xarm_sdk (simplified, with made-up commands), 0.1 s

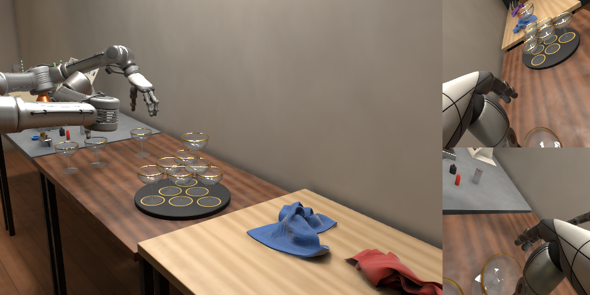R 478 359 141, 1 0 -100, 64 77 0, 101, tips 9 -7 133, 26 110 135, 7 109 135, -11 43 71. L 672 376 201, 0 0 -100, -53 85 0, 100, tips 9 7 134, 25 -109 136, 7 -109 135, -11 -44 71. Base. Camera 218 -1542 696, 36 88 -32, 92 -38 0
right.set_servo_cartesian([477.5, 358.8, 140.9, 179.9, 0.3, 139.9])
right.set_gripper_position(826)
right.move_thumb(9.1, -7.4, 133.4)
right.move_index(25.8, 109.6, 135.4)
right.move_middle(6.6, 109.3, 135.2)
right.move_ring(-10.9, 43.3, 71.0)
left.set_servo_cartesian([672.1, 376.3, 200.8, -179.9, -0.1, -148.2])
left.set_gripper_position(824)
left.move_thumb(9.1, 7.3, 133.8)
left.move_index(25.4, -109.4, 135.5)
left.move_middle(6.5, -109.4, 135.1)
left.move_ring(-10.7, -43.8, 70.8)
base.move(0.0, 0.0, 0.0)

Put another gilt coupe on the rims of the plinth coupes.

right.set_servo_cartesian([478.1, 359.1, 140.8, 179.8, 0.2, 140.0])
right.set_gripper_position(831)
right.move_thumb(8.7, -8.4, 133.2)
right.move_middle(6.6, 109.5, 135.2)
right.move_ring(-11.0, 43.8, 70.5)
left.set_servo_cartesian([669.6, 402.9, 160.4, -179.9, -0.2, -146.2])
left.set_gripper_position(823)
left.move_thumb(9.6, 7.2, 133.9)
left.move_index(25.3, -109.7, 135.4)
left.move_ring(-10.7, -43.9, 70.5)
base.move(-0.1, 0.1, 0.0)
